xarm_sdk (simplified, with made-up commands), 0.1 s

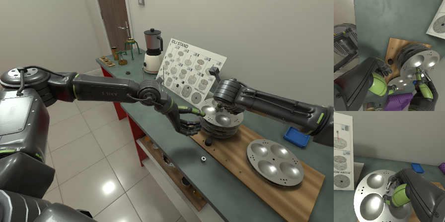R 610 -45 134, 31 25 -92, 64 -77 1, 17, tips 15 25 124, 15 70 125, 6 43 71, -10 40 63, -22 40 55. L 480 38 164, 34 -92 -17, 5 -16 99, 35, tips 14 -22 125, 21 -72 126, 4 -72 126, -12 -72 121, -27 -75 109. Base. Camera 102 30 545, 68 25 -69, 34 -94 0
right.set_servo_cartesian([609.8, -44.8, 134.4, 179.6, -23.7, 39.8])
right.set_gripper_position(150)
right.move_thumb(14.8, 24.6, 124.4)
right.move_index(15.2, 69.7, 125.5)
right.move_middle(6.0, 43.3, 70.8)
right.move_ring(-10.3, 40.2, 63.2)
right.move_little(-22.0, 40.2, 55.2)
left.set_servo_cartesian([480.5, 38.3, 163.8, 99.6, -0.3, 20.3])
left.set_gripper_position(313)
left.move_thumb(14.5, -21.6, 125.0)
left.move_index(21.0, -72.0, 125.5)
left.move_middle(3.7, -71.9, 125.9)
left.move_ring(-12.1, -72.2, 121.3)
left.move_little(-27.3, -74.6, 109.0)
base.move(0.0, 0.0, 0.0)

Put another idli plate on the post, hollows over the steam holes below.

right.set_servo_cartesian([594.3, -58.6, 144.4, 179.6, -23.7, 39.8])
right.set_gripper_position(149)
right.move_thumb(15.0, 24.0, 124.4)
right.move_index(15.2, 69.4, 125.4)
right.move_middle(6.5, 43.0, 73.9)
right.move_ring(-10.3, 40.2, 65.1)
right.move_little(-21.9, 39.9, 57.0)
left.set_servo_cartesian([479.9, 34.1, 162.6, 99.9, -0.2, 20.0])
left.set_gripper_position(314)
left.move_thumb(14.6, -21.3, 125.0)
left.move_index(20.8, -71.3, 125.5)
left.move_middle(3.7, -71.7, 125.8)
left.move_ring(-12.1, -71.8, 121.3)
left.move_little(-27.0, -74.8, 108.9)
base.move(-0.1, 0.0, 0.0)
